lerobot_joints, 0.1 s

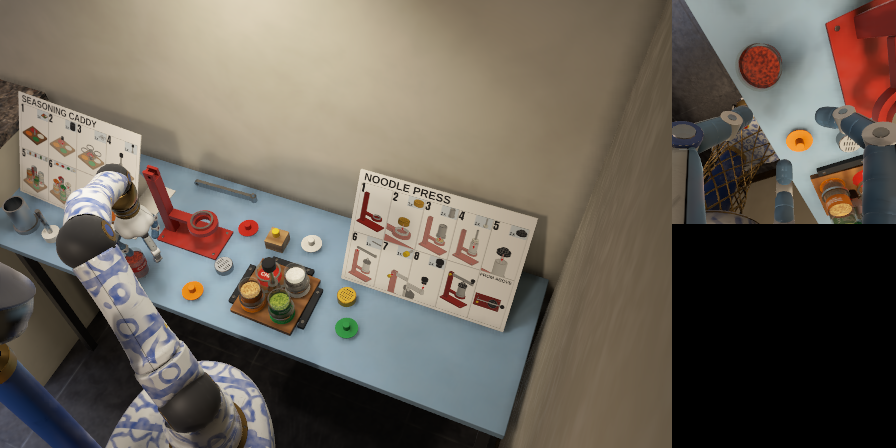R joints -51 39 -27 90 19 56 87, 494 270 892, 1 -1 -100, 36 -93 1, 67, tips 0 -42 147, 36 21 146, -36 21 147. Torso joints 497. Base. Camera -375 -389 2195, 60 12 -79, 14 -99 -5
{"j1.pos": -50.6, "j2.pos": 39.1, "j3.pos": -26.6, "j4.pos": 89.9, "j5.pos": 19.1, "j6.pos": 55.7, "j7.pos": 87.1, "grip.pos": 47, "thumb_x.pos": 0.0, "thumb_y.pos": -41.6, "thumb_z.pos": 146.7, "index_x.pos": 35.7, "index_y.pos": 20.9, "index_z.pos": 146.2, "middle_x.pos": -35.8, "middle_y.pos": 21.1, "middle_z.pos": 146.7, "t1.pos": 496.5, "forward.pos": 0.0, "left.pos": 0.0, "turn_left.pos": 0.0}

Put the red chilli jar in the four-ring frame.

{"j1.pos": -51.3, "j2.pos": 43.7, "j3.pos": -25.3, "j4.pos": 82.1, "j5.pos": 20.3, "j6.pos": 58.2, "j7.pos": 90.4, "grip.pos": 47, "thumb_x.pos": 0.0, "thumb_y.pos": -41.7, "thumb_z.pos": 146.7, "index_x.pos": 35.4, "index_y.pos": 20.6, "index_z.pos": 146.2, "middle_x.pos": -36.1, "middle_y.pos": 21.3, "middle_z.pos": 146.8, "t1.pos": 496.5, "forward.pos": 0.1, "left.pos": 0.1, "turn_left.pos": 0.0}
